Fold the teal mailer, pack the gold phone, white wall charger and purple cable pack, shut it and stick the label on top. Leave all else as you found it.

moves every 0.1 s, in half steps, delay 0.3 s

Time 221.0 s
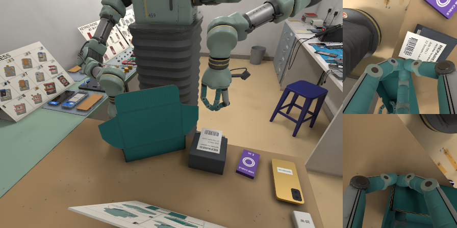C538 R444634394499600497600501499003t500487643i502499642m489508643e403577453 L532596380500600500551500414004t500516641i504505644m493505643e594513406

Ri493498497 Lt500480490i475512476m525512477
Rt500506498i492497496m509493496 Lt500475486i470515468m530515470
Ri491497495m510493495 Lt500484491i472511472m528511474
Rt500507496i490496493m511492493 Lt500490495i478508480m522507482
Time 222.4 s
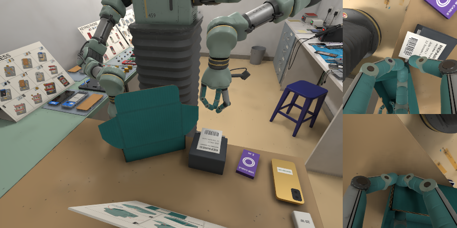C538 R444634394499600497600501499002t500488644i501499642m489508644e403577454 L532596380500600500551500414007t500521643i505504642m493503642e593513406

Lt500497498i486504491m513503492
Lt500503501i493500497m507499498
Lt500509503i500496502m500495503
Lt500511504i503494505m497493505
Lt500501501i494499498m505499498
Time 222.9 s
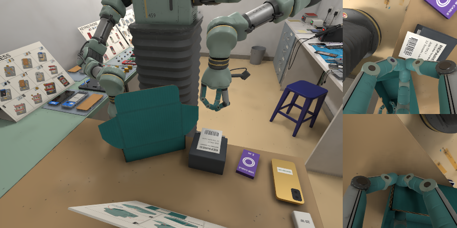C538 R444634394499600497600501499002t500488644i501499642m489508644e403577454 L532596380500600500551500414007t500517641i504506640m494506639e593513406

Lt500485494i481509484m519509485
Lt500474486i472515470m528515471
Lt500481490i474512474m526512475
Lt500488493i478508480m522508481
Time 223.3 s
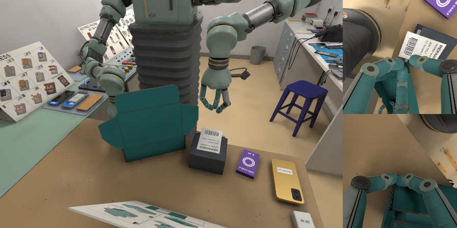C538 R444634394499600497600501499002t500488644i501499642m489508644e403577454 L532596380500600500551500414009t500524644i505503643m493502642e593513406

Lt500494497i483505488m516504489
Lt500501500i490501495m509500496
Lt500507502i497497500m502496501
Lt500511504i503493505m497493505
Lt500508503i501495503m498495503
Lt500492497i487505491m513505491
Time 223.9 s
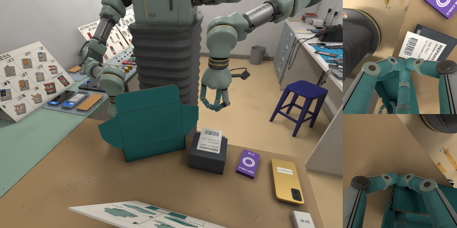C538 R444634394499600497600501499002t500488644i501499642m489508644e403577454 L532596380500600500551500414008t500519642i505507640m494506640e593513406

Lt500477489i474514475m526513476
Lt500476488i472514472m528514473
Lt500484491i474510475m526510476
Lt500491496i480507484m519506485
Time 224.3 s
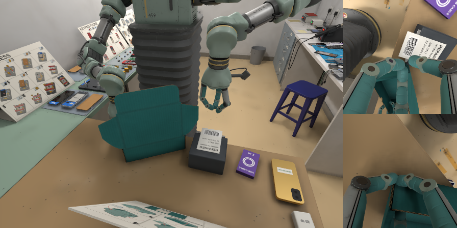C538 R444634394499600497600501499002t500488644i501499642m489508644e403577454 L532596380500600500551500414007t500520642i504505641m494504641e593513406

Lt500498499i486503491m513502492
Lt500504501i493499497m506499498
Lt500510503i501495503m499495503
Lt500511503i503494504m497493504
Lt500499500i493500496m507500497
Lt500483493i479510482m520510483
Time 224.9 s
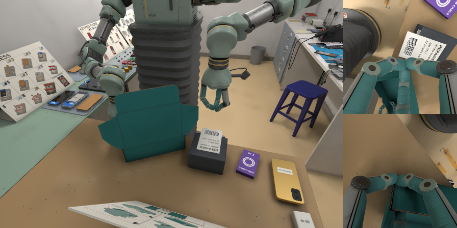C538 R444634394499600497600501499002t500488644i501499642m489508644e403577454 L532596380500600500551500414008t500520642i505506641m493505641e593513406

Lt500474487i472515471m527515472
Lt500482490i475511475m525512475
Lt500489494i479508482m521507483
Lt500496498i485504490m514503491
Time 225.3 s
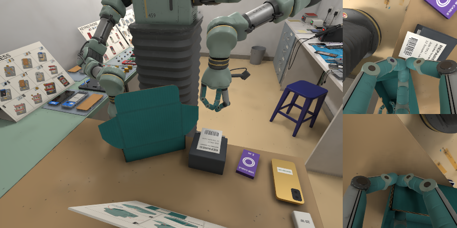C538 R444634394499600497600501499002t500488644i501499642m489508644e403577454 L532596380500600500551500414006t500517641i504507640m494505640e593513406

Lt500502501i491500496m508500497
Lt500508503i498496502m501496502
Lt500511504i503493505m497493505
Lt500506502i500496502m500496502
Lt500490496i486506489m514506490
Lt500476488i474514474m526514475
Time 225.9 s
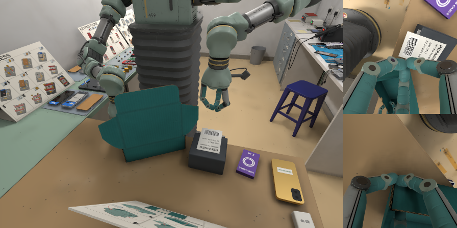C538 R444634394499600497600501499002t500488644i501499642m489508644e403577454 L532596380500600500551500414009t500521643i505506641m493504641e593513406

Lt500476488i474513473m526514473
Lt500485492i476509478m524509478
Lt500492496i482506486m518505487
Lt500499499i488502493m511502494
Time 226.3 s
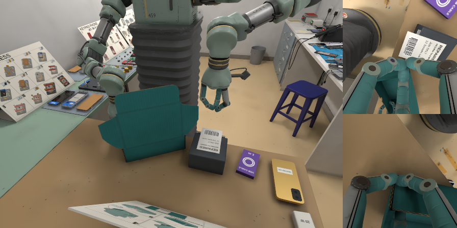C538 R444634394499600497600501499002t500488644i501499642m489508644e403577454 L532596380500600500551500414006t500517641i504507640m494505640e593513406

Lt500505502i495498499m505498500
Lt500511504i502494504m497494504
Lt500510503i503494504m497494504
Lt500496498i490502494m510503494
Lt500480490i476511479m524512479
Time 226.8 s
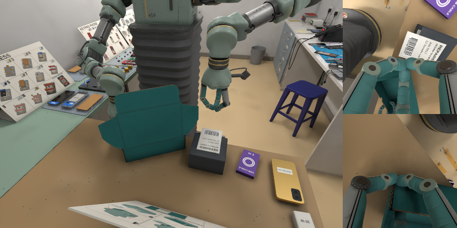C538 R444634394499600497600501499002t500488644i501499642m489508644e403577454 L532596380500600500551500414008t500519642i505507640m494505641e593513406

Lt500474487i471514472m528515472
Lt500484492i474510476m526511476
Lt500492496i481506485m519506485
Lt500498499i487503492m512503492
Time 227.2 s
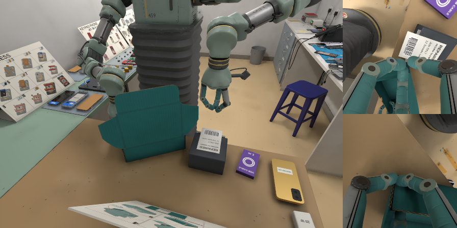C538 R444634394499600497600501499002t500488644i501499642m489508644e403577454 L532596380500600500551500414007t500518641i504507640m494504641e593513406

Lt500505502i494499498m505499498
Lt500510503i501495503m498494503
Lt500510503i503494504m497494504
Lt500502501i497498499m503499499
Lt500486494i483508486m517509486
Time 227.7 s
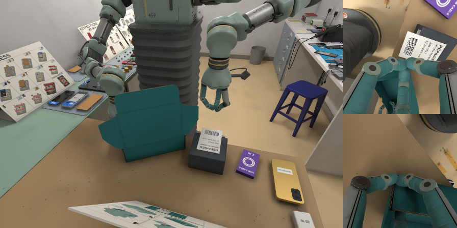C538 R444634394499600497600501499002t500488644i501499642m489508644e403577454 L532596380500600500551500414009t500520642i505507641m493504641e593513406

Lt500474487i473514472m528515472
Li475512474m526513474
Lt500489495i480507484m521507484
Lt500496498i486503491m514503491
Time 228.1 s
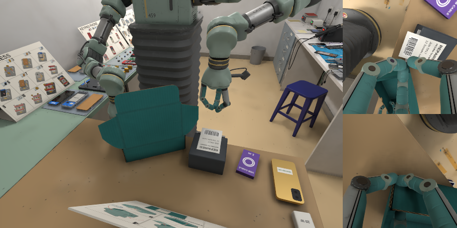C538 R444634394499600497600501499002t500488644i501499642m489508644e403577454 L532596380500600500551500414007t500519641i504507640m494504640e593513406

Lt500502501i493500497m508500497
Lt500508503i500496502m501496502
Lt500511504i503493505m497494505
Lt500506502i501495503m499496502
Lt500490496i487505490m513506490
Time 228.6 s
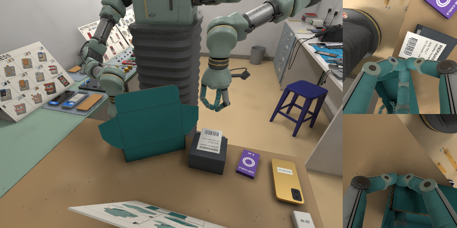C538 R444634394499600497600501499002t500488644i501499642m489508644e403577454 L532596380500600500551500414008t500520642i504507640m493504641e593513406

Lt500476489i474513476m526514476
Lt500476488i472514473m528514473
Lt500485491i475510477m525510477
Lt500491495i481506485m519506485
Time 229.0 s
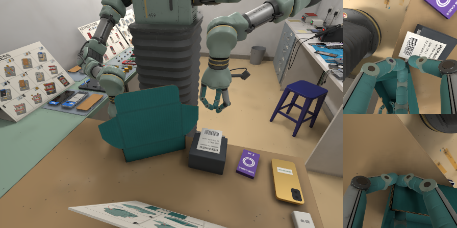C538 R444634394499600497600501499002t500488644i501499642m489508644e403577454 L532596380500600500551500414007t500520642i504506640m494503641e593513406

Lt500498499i487503492m512503493
Lt500504501i494499498m505499498
Lt500510503i501494503m498495503
Lt500510503i503494504m497494504
Lt500499500i494499497m506500497
Lt500484493i481509484m519510484
Lt500474487i473515472m528515472
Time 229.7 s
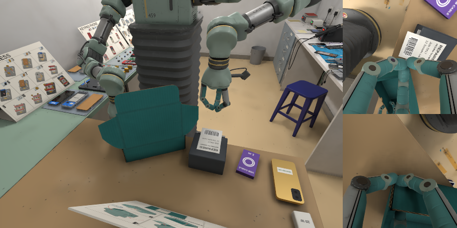C538 R444634394499600497600501499002t500488644i501499642m489508644e403577454 L532596380500600500551500414009t500522643i505506641m493503642e593513406

Lt500481490i475511475m525512475
Lt500488494i479508482m521508482
Lt500495497i484504489m515504489
Lt500501500i491501496m509501496
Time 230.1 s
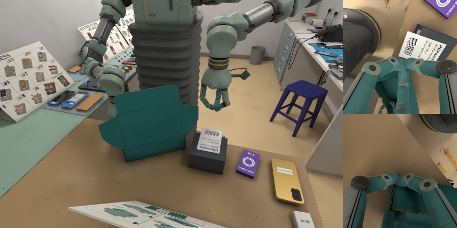C538 R444634394499600497600501499002t500488644i501499642m489508644e403577454 L532596380500600500551500414006t500517641i504508639m494505640e593513406

Lt500507503i498496502m502497502
Lt500511504i503493505m496494505
Lt500508503i501495503m498496503
Lt500492496i487505490m513506490
Rt500506497i491496494m511493494 L508498501500498500500t500486495i484507488m517508488
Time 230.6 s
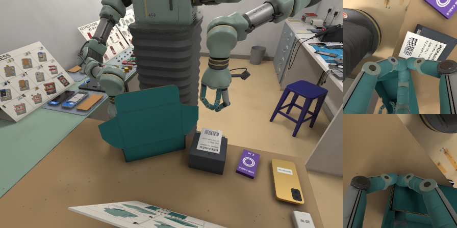C538 R444634394499600497600501499002t500488644i501499642m489508644e403577454 L532596380500600500551500414009t500521642i505507640m493503641e593513406

Rt500500499i500502498m504497497 L536504500500484500500t500505502i508496503m494496502
Rt500490502i514510503m493503501 L567510497500470500500t500534507i543471511m457475510
Rt500485503i522514504m487506502 L592514493500460500500t500549504i559464508m437464505
R500494502t500486503i521514504m486507503 L605516491500454500500t500538500i552466500m449468500
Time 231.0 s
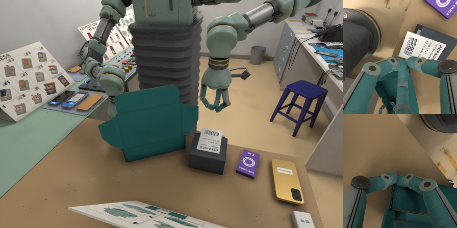C538 R444634394499600497600501499002t500488644i502499642m489508644e403577454 L533596380500600500551500414007t500519642i504507640m494504641e594513406

R500480502t500493501i512507502m491504502 L609518492498452500500t500522498i529480495m475481495
R500460502500498500500m497502501e498488489 L609518492498452500500i510490496m494492497
R498430502502492500500 L609516492500452498500
R501412494504486499500 L605516491500454498500t500500499i499499499m501499499
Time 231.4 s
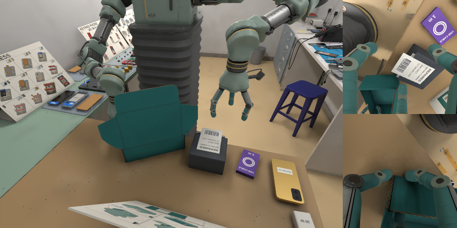C538 R444634394499600497600501499033t500474646i520511646m479513646e403577454 L549599378500600500570500429112t500565648i555474651m440472650e604515414

R505414470504478499500 L596514494500458500500
R511438447504472499500m500499500 L578512495498464500500i499500500m501500500
R517470426502468498500 L545506498m501500500
R517504426502470500500 L516500501i499500500
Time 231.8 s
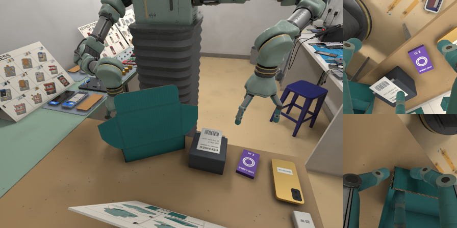C538 R444623394499600498600501503040t500472646i524514646m476515647e401572450 L570603376500600500589500455132t500573647i565464647m435464647e614518425

R510538451500482500500 Lm501500500
R503558480
R498562500498498500500 L497494504500500500500t500500501i499499500m501500500
R497552506
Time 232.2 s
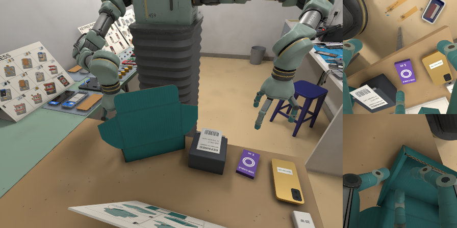C538 R447616381500600500597500522040t500472646i524514646m476514647e409565441 L580605375500600500595500469130t500572646i564464647m436464647e618519429

R497528504
hold
hold
hold
